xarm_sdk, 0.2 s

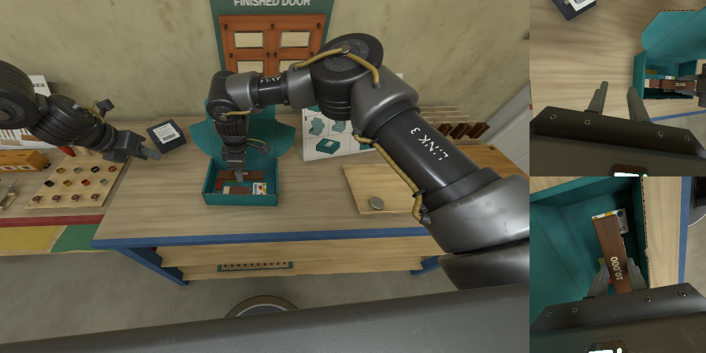R 543 34 112, 0 0 -100, -99 12 0, 31. L 553 287 210, 39 -28 -88, -27 -95 18, 35. Base. Camera 125 -7 618, 62 -6 -78, -9 -100 0
right.set_servo_cartesian([542.8, 33.5, 111.9, 179.8, 0.0, -96.7])
right.set_gripper_position(241)
left.set_servo_cartesian([553.0, 286.6, 210.4, 168.3, -26.4, -10.6])
left.set_gripper_position(268)
base.move(0.0, 0.0, 0.0)

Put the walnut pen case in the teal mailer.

right.set_servo_cartesian([543.0, 33.6, 104.3, 179.8, 0.0, -96.7])
right.set_gripper_position(156)
left.set_servo_cartesian([553.1, 286.6, 210.3, 168.3, -26.4, -10.6])
